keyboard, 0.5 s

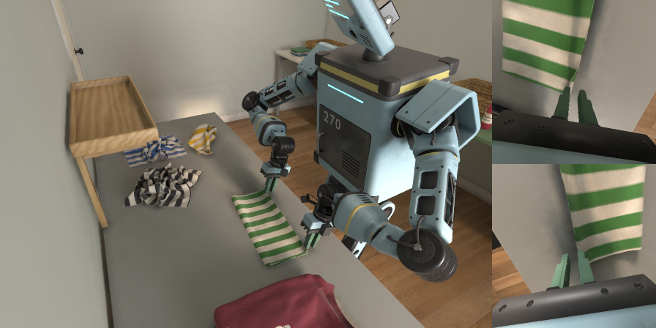R 100 780 968, -22 97 -11, -89 -25 -39, 16. L 219 784 677, -23 97 -9, 89 25 38, 16. Base. Camera 1611, 0 56 83, 100 0 0

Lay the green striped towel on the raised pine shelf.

R> d5 r20 w3 i3 l7 z12 L> d6 r21 w2 i4 l8 z12
